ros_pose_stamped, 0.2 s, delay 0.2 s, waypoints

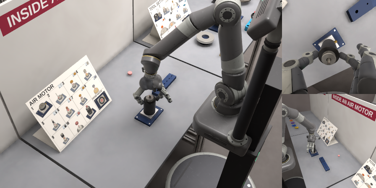R 417 133 115, 0 0 -100, -61 -80 0, 61, tips 0 -44 170, 30 95 176, 0 40 171, -30 100 174. Base. Camera -190 1100 1311, 40 -58 -71, -82 -57 1
pose: {position: {x: 0.4165, y: 0.1334, z: 0.1150}, orientation: {x: 0.948, y: -0.320, z: 0.002, w: 0.001}}
gripper: {position: 0.0610}
thumb: {thumb_x: 0.0000, thumb_y: -0.0439, thumb_z: 0.1698}
index: {index_x: 0.0303, index_y: 0.0950, index_z: 0.1764}
middle: {middle_x: 0.0000, middle_y: 0.0404, middle_z: 0.1710}
ring: {ring_x: -0.0303, ring_y: 0.1004, ring_z: 0.1743}
base: {forward: 0.0000, left: 0.0000, turn_left: 0.000}

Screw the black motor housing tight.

pose: {position: {x: 0.4160, y: 0.1331, z: 0.1285}, orientation: {x: 0.947, y: -0.321, z: 0.002, w: 0.000}}
gripper: {position: 0.0663}
thumb: {thumb_x: 0.0000, thumb_y: -0.0471, thumb_z: 0.1758}
index: {index_x: 0.0303, index_y: 0.1018, index_z: 0.1725}
middle: {middle_x: 0.0000, middle_y: 0.0429, middle_z: 0.1771}
ring: {ring_x: -0.0303, ring_y: 0.1060, ring_z: 0.1712}
base: {forward: 0.0000, left: 0.0000, turn_left: 0.001}
